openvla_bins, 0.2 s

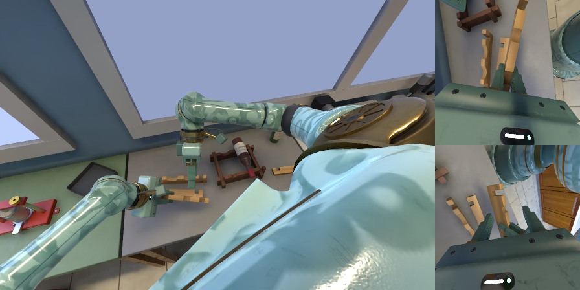R -75 101 527, -4 95 31, 6 31 -95, 63. L -163 175 579, 43 28 86, -9 96 -27, 15. Base. Head -45 52. Camera 689, 0 -61 -79

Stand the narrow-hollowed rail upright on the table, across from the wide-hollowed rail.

128 128 128 128 128 128 147 126 135 136 103 127 119 0 128 128 128 128 128
